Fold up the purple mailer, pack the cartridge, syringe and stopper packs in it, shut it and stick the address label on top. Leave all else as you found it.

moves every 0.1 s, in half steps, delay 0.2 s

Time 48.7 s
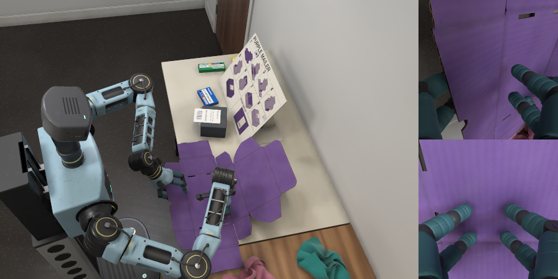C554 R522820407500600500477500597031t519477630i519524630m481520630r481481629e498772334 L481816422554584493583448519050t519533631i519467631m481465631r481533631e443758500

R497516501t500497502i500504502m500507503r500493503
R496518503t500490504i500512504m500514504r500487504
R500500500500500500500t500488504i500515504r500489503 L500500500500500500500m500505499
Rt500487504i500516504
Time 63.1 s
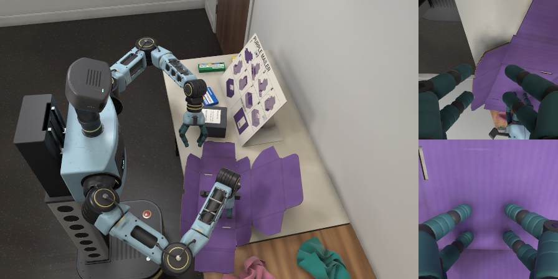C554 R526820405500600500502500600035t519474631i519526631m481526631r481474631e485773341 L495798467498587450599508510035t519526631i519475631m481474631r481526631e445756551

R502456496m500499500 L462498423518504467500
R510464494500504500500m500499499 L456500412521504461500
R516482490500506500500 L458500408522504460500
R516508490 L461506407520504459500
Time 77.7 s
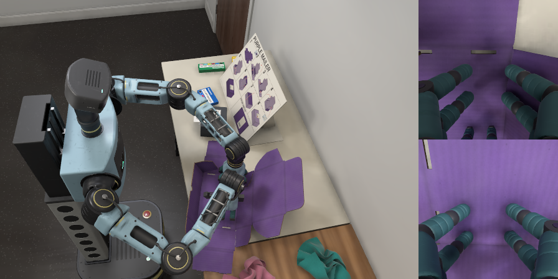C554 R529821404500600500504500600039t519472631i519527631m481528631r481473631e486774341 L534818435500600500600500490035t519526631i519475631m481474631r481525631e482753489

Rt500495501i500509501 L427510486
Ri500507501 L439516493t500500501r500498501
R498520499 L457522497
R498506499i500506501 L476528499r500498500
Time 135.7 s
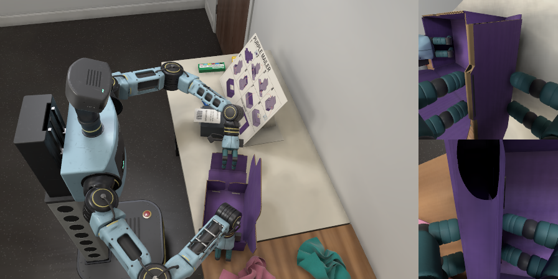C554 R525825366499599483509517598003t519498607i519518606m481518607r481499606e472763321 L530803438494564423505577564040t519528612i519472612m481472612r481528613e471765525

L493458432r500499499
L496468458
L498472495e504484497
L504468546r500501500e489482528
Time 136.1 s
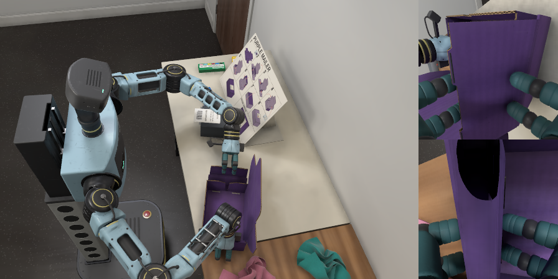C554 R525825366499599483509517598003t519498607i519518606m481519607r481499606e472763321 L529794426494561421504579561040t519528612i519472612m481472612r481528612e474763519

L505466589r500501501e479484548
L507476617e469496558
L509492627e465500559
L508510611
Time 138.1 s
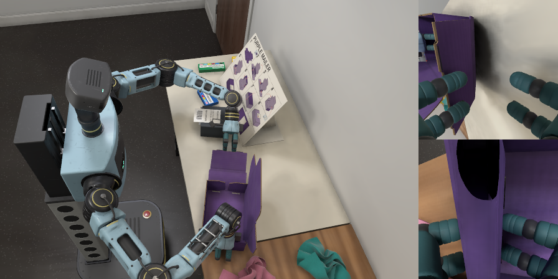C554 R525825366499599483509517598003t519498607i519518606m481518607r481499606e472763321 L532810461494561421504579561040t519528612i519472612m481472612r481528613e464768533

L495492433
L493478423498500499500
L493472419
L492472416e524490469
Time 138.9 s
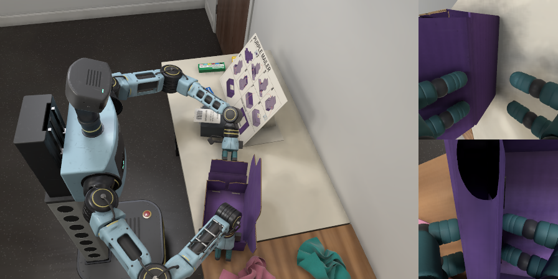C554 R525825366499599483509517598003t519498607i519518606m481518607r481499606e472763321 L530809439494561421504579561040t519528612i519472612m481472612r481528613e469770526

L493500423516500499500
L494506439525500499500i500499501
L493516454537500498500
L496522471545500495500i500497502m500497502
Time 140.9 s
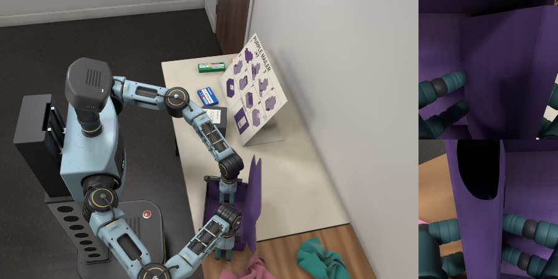C554 R525825366499599483509517598003t519498607i519518606m481518607r481499606e472763321 L529822422500600502507498600041t519528612i519472613m481471613r481528612e481752478

L497506501t500494498i500508497m500508497r500492497
L497506505t500489495i500517492m500517492r500484492
L497506510502500501500t500484492i500522487m500523487r500478487
L499504511t500487493i500517491m500517491
L499502511504500500500t500485490i500513491m500513491r500479486
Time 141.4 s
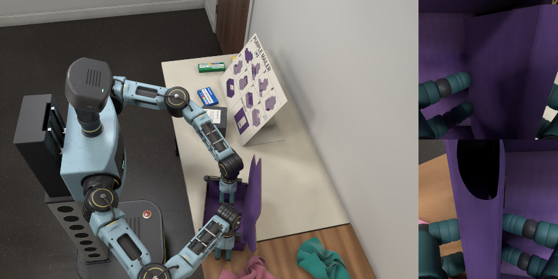C554 R525825366498599483509517598003t519498607i519518606m481518607r481499606e472763321 L529823423501600502507498600028t519524611i519480609m481480610r481524610e481752478

L497502510i500509495r500482488
L497500512t500489494i500508496m500508495r500484490
L497500512504500502500t500491494i500506498m500507497r500486491
L497500510t500491494i500506498m500507498r500486491
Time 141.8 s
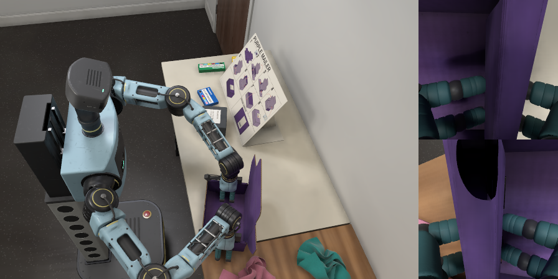C554 R525825365499599484509516598003t519498607i519518606m481518607r481499606e471763321 L530824425501600504507496600005t519513606i519492603m481492603r481512605e481752480

Lt500492495i500507497
hold
Li500508496m500508496
hold
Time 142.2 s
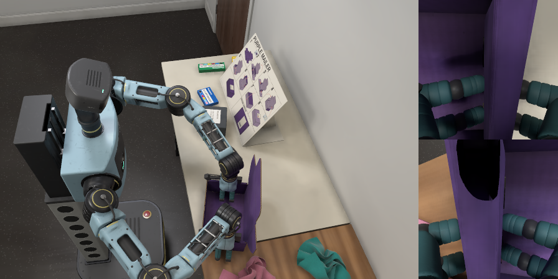C554 R525825366499599484509516598003t519498607i519518606m481518607r481499606e472763321 L530824426500600505507495600004t519511606i519491605m481491605r481510606e481752480

Lr500487489
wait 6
L498500504498502499500t500495495i500505499m500505499r500490491
L498502504t500496496i500503500m500503500r500491492
L498508504496502500500t500497497i500501501m500501501r500493493
L498514504i500500501m500501501r500494494e501504503
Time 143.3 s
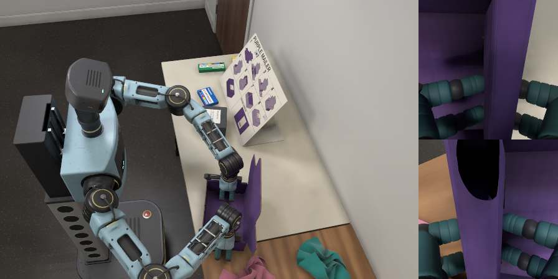C554 R525825366499599483509517598003t519498607i519518606m481518607r481499606e472763321 L529824426501600505507495600004t519511607i519491605m481490605r481510607e481752481

L498522504t500498498i500500502m500500502r500494495e501504498
L498528504r500495496e498510495
L499528502t500499500r500496498
L499530502t500500501i500503498m500503498r500498501
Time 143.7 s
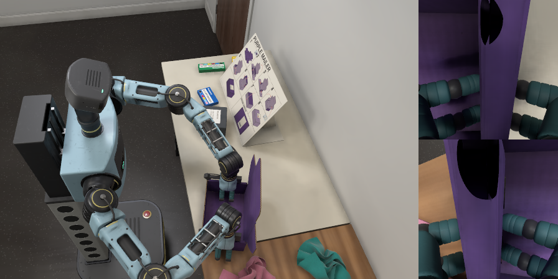C554 R525825366499599483509517598003t519498607i519518606m481518607r481499606e472763321 L529825426501600503507497600005t519510605i519489607m481489606r481509605e481752481

L499530502
Lt500501501r500499501
Lm500502499
Li500502499
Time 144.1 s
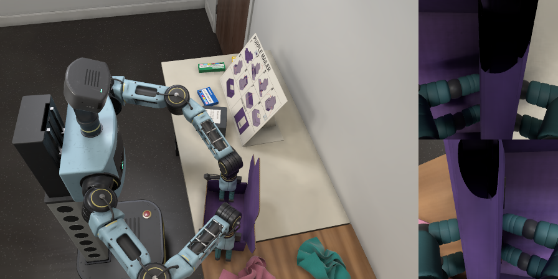C554 R525825366498599483509517598003t519498607i519518606m481519607r481499606e472763321 L530825426501600503507497600006t519511606i519489606m481489606r481510605e481752481

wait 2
L498524504
R501506503497498501500 L498518504
R501504503 L498512504502500501500
R502502505496496500500 L496504507
R498502517 L496500518
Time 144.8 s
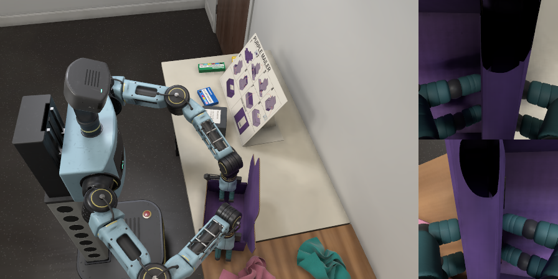C554 R525825366498599484508517598003t519498607i519518606m481518607r481499606e472763321 L530825426501600503507497600007t519512606i519489606m481489606r481510605e481753481

R496502531 L492498534502500501500r500498500
R491502551497498501500 L488498552
R485502566 L485500568
R482502574e534506535 L482500574
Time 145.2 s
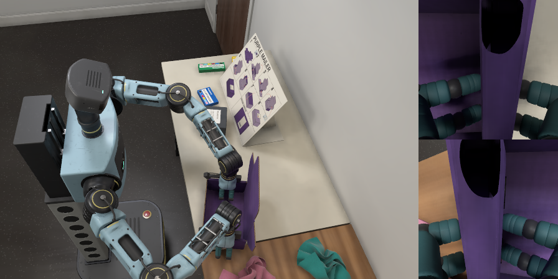C554 R525825368499599483507517598003t519498607i519518606m481518607r481499606e473764322 L529825429501600504507496600007t519512607i519489607m481488607r481511606e481752483

R480502577 L481500575e496482572
R480502577 L483500576e494482568
R480502577 L483500576e491480564
R481502575 L483500576e488488565
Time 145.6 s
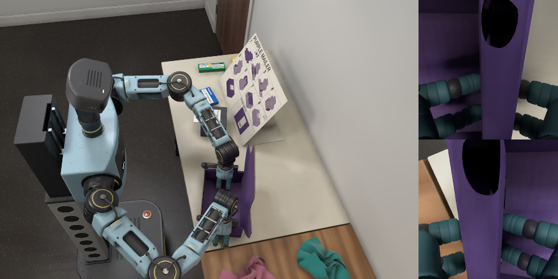C554 R522825380499599483507517598003t519498607i519518607m481518607r481499606e477765327 L527825440501600504507496600007t519512607i519488607m481488607r481511606e481749495

R481502575 L483500576e484488565
R481502575 L483502576
R481502575 L481502575
R482502574 L481502575
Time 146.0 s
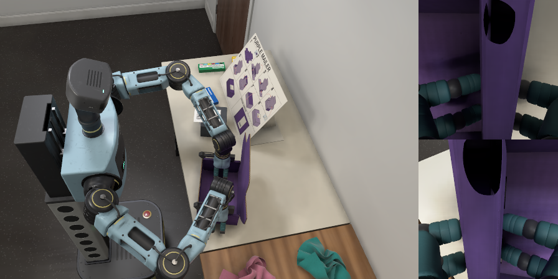C554 R520825392499598483507517598003t519499607i519518607m481518607r481499606e483766334 L524825452501600504507496600007t519512607i519488607m481488607r481511606e479746507

R483502572 L483502572
R485504557 L487504558
R489506541 L491504542
R494508522 L495506524
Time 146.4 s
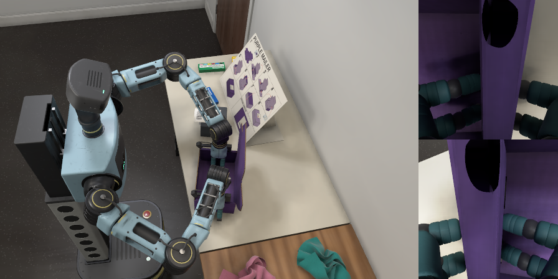C554 R517825403498598483507517598003t519499607i519518607m481518607r481499606e487768342 L521825464501600504507496600007t519512607i519488607m481488607r481511606e476745517

hold
R498508504
hold
L499506502
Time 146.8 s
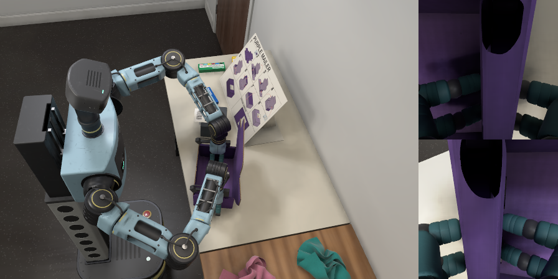C554 R516825407499599483507517598003t519499607i519518606m481518607r481498606e489769346 L520825468501600505507495600007t519512607i519489607m481488607r481510606e474745521

hold
hold
hold
R500506500500500500500t500503497i500493496m500493496r500506495 Li500501499m500501499r500499500
R499504502503500499500t500499500i500499500m500499500r500499500 L498502499i500500501m500500501r500499500
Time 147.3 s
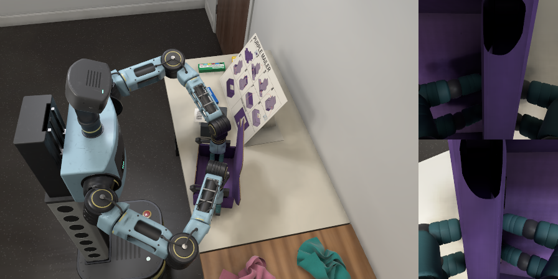C554 R516825407499599483507517598003t519499607i519518606m481518607r481498606e489769346 L520825468501600505507495600007t519512607i519489607m481489607r481510606e474745521

R498500504509498500500t500498500i500502500m500502500r500498500 L498500499497500501500t500502500i500498500m500498500r500502500
R499498506513498500500t500496500i500504500m500504500r500496500 L496496498496500500500t500505500i500496500m500496500r500504500
R499494506519498498500t500486500i500508504m500508503r500484500 L495492496494500499500t500511501i500489500m500489500r500512501
R498488508521498499500t500476503i500522520m500521519r500472504 L495486496494500499500t500520511i500477511m500477511r500525512
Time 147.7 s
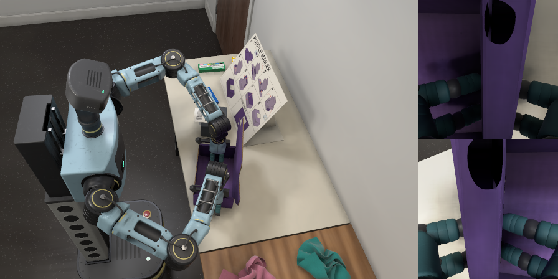C554 R516825408499599486507514599007t519496607i519520607m481520608r481496607e489769345 L520825468501600504507496600009t519513607i519487607m481487607r481511606e474745521

R497474505519498498500t500468510i500525523m500525523r500464511 L495474496t500520513i500479512m500479512r500521512
R498460504514500498500t500479510i500518518m500517518r500476511 L495460497496500500500i500483511m500483511r500517511
R498450504509500500500t500488508i500512510m500512510r500488508 L496446498t500508504e493472505
R501436503t500495504i500502502m500503502 L498434499i500496502
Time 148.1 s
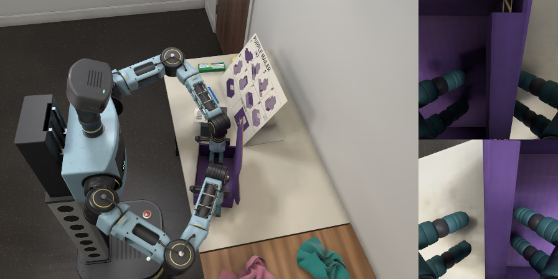C554 R516822409500600497506503600052t519470614i519538625m481538625r481469614e487769341 L520822467501600501507499600049t519533618i519468617m481468617r481532616e473744523

R497426501i500496493m500496493 L497426501
R497424496i500493490m500493490 L496424505
R494426481 L495426520
R489430463 L492430539
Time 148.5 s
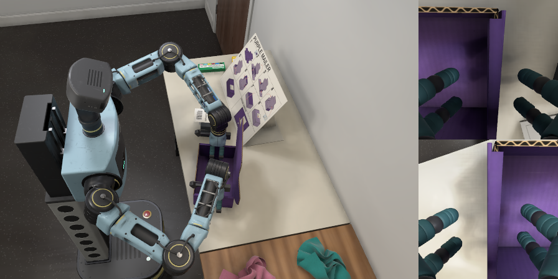C554 R516812410500600500506500600064t519462620i519542628m481542628r481462620e487766340 L520812467501600500507500600059t519538620i519462620m481462620r481537620e471739524

R481436435 L489438568
R472440411i500500499m500500499e454468431 L486442593e453482555
R468444393 L482446609e443486563
R465446385 L481446617e435488564
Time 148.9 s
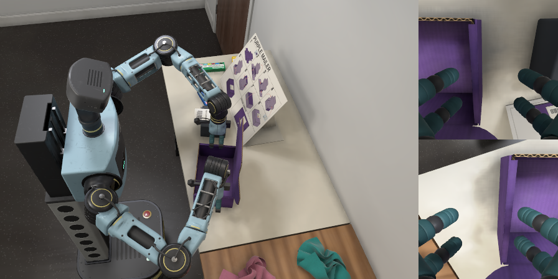C554 R515800403500600500506500600060t519462620i519538621m481538621r481462620e485762336 L519800474501600499507500600060t519538620i519462620m481462620r481538620e467735529

R467448386 L481448617
R468452391 L483452612
R476462413 L486464589
R481472438 L489474564
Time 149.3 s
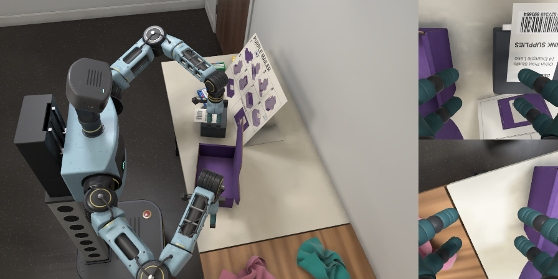C554 R509792385500600501506499600060t519462620i519538620m481538621r481462620e474757322 L516791493501600499507501600060t519538620i519462620m481462620r481538620e456733540

R488486465 L493486537
R494494484
hold
hold
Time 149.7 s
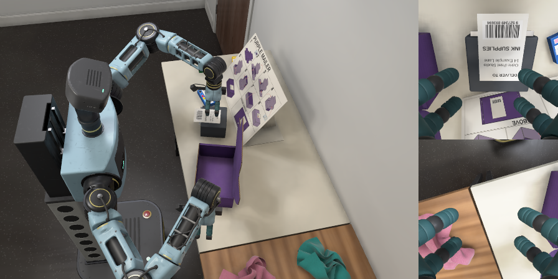C554 R507787375500600500506500600060t519462620i519538620m481538620r481462620e464754315 L514787503501600499507501600060t519538620i519462620m481462620r481538620e450734545

hold
hold
hold
R496498500
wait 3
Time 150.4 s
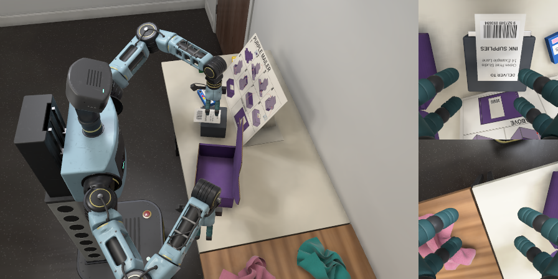C554 R507787374500600500506500600060t519462620i519538620m481538620r481462620e464754315 L514787504501600500507500600060t519538620i519462620m481462620r481538620e450734545

hold
B500503496
B499512486
B497525472
B496537457
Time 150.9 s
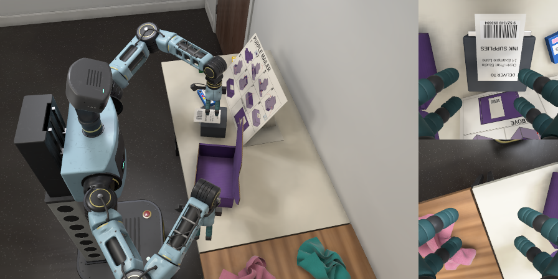C554 R506787374499600500507500600060t519462620i519538620m481538620r481462620e462754316 L515787503501600500508500600060t519538620i519462620m481462620r481538620e451734546

B495548444
B495556434
B495562428
B495564426
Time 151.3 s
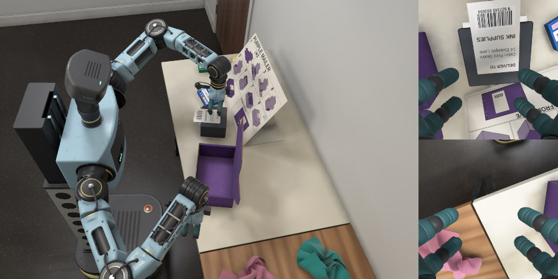C554 R496787377500600500518500598060t519462620i519538620m481538620r481462620e447754323 L519787504501600500519500598060t519538620i519462620m481462620r481538620e460734554

B495564426
B496560430
B496553438
B496544449
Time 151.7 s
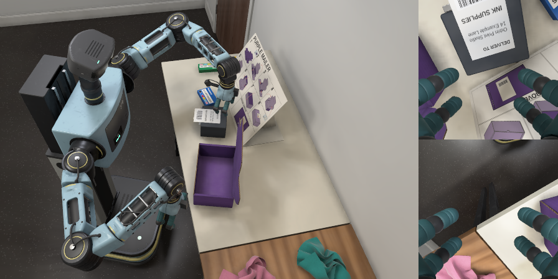C554 R478787384500600500538500592060t519462620i519538620m481538620r481462620e419754342 L528787504501600500539500592060t519538620i519462620m481462620r481538620e481734564

B497533462
B498520476
hold
hold
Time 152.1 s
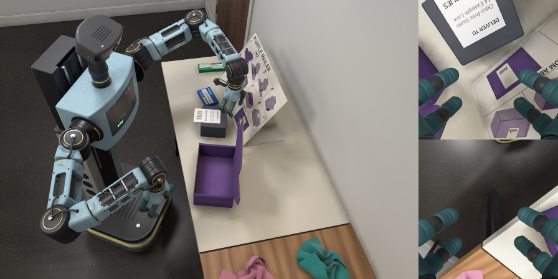C554 R467787393500600500552500585060t519462620i519538620m481538620r481462620e401754359 L535787503500600499553500585060t519538620i519462620m481462620r481538620e497734570

hold
hold
hold
hold
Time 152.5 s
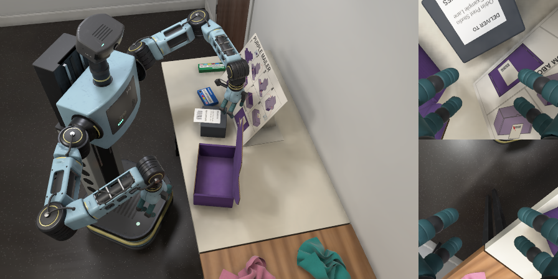C554 R466787392500600500554500584060t519462620i519538620m481538620r481462620e400754361 L535787502501600500554500584060t519538620i519462620m481462620r481538620e499734570

hold
hold
Lt500501501r500501501
Lt500506505i500494505m500494505r500506505
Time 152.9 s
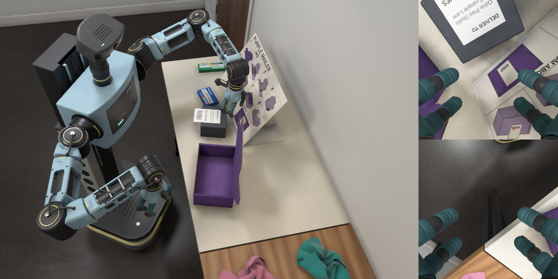C554 R466787393500600500553500585060t519462620i519538620m481538620r481462620e400754361 L535787502500600499554500584060t519538620i519462620m481462620r481538620e499734570

Lt500515510i500484510m500485510r500515510
Lt500522510i500477510m500477510r500523510
Lt500518507i500479507m500479507r500521507
Li500485503m500485503r500515503
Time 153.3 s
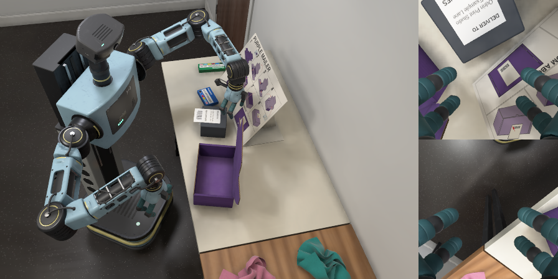C554 R466787393500600500553500584060t519462620i519538620m481538620r481462620e400754361 L535787502500600500554500584072t519545625i519457624m481456625r481543625e499734570

Lt500507500m500492500r500508500
Li500497500m500497500
hold
L495500506500502500500t500491500i500508500m500508500r500492500
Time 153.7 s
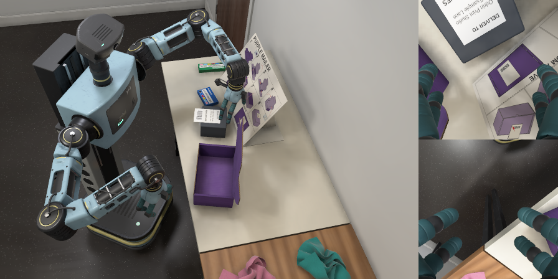C554 R466787393500600500553500584060t519462620i519538620m481538620r481462620e400754361 L535787502500600500554500584112t519565631i519434631m481434631r481565631e499734570

L488502521500508500500t500488500i500512500m500512500r500488500
L477506542500516500500t500488500m500511500r500488500
L461510575500528500500t500496500i500506501m500506501r500493501
L447514603500540500500i500499500m500500499r500499500
L436518622500546500500t500494501i500509501m500509501r500491501
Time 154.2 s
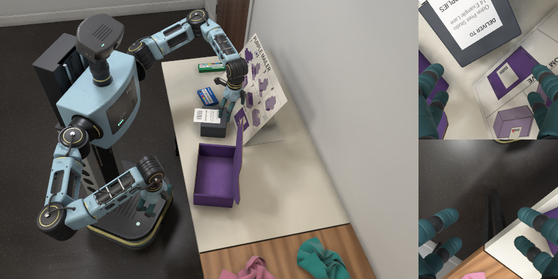C554 R466787393499600500553500584060t519462620i519538620m481538620r481462620e400754361 L534788505501600500557500582095t519555631i519444632m481444632r481556631e497735573

L431520633502550501500t500480501i500529500m500529500r500470500
L430520635502552501500t500500499i500498499m500500499r500501499
L432524631504550502500t500505499i500495499m500494499r500507499
L438534619504544502500i500487498
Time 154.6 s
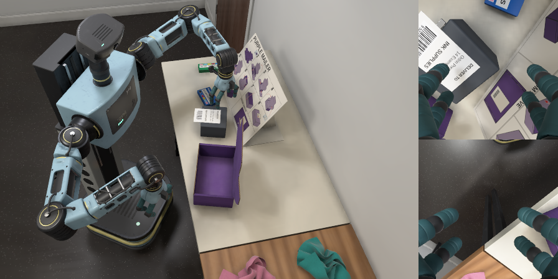C554 R466787393500600500553500584060t519462620i519538620m481538620r481462620e400754361 L525790523501600499575500566078t519547632i519453633m481453632r481546633e486742590

L444550602503534504500r500507499
L455570578503522504500
L467582558e431546522
L479584539
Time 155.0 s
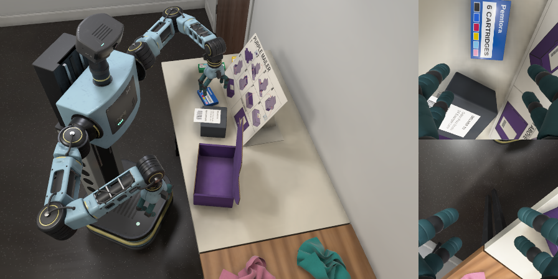C554 R466787393500600500553500584060t519462620i519538620m481538620r481462620e400754361 L515796542501600499589499545088t519552631i519449632m481448632r481551632e468754603

L486574524
L491554514
L495534506
hold
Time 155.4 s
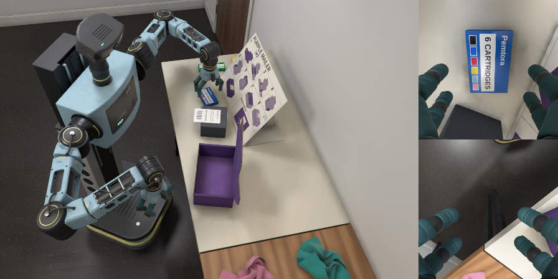C554 R466787393499600500553500584060t519462620i519538620m481538620r481462620e400754361 L510809550500600500591500540089t519552631i519448631m481448632r481552631e458760606

L497506501
hold
hold
hold
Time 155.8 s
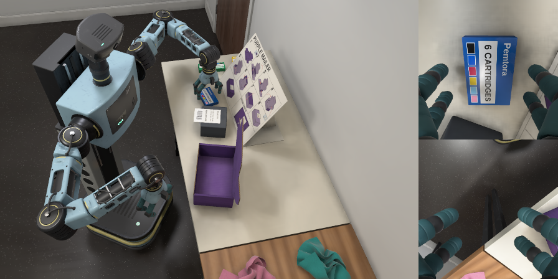C554 R466787393499600500553500584060t519462620i519538620m481538620r481462620e400754361 L510814551500600500591500540089t519552631i519448631m481448632r481552631e457760606

hold
hold
L496498498
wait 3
L499510502t500498500i500502500m500501500r500499500
L501522503t500496500i500505500m500504500r500496500
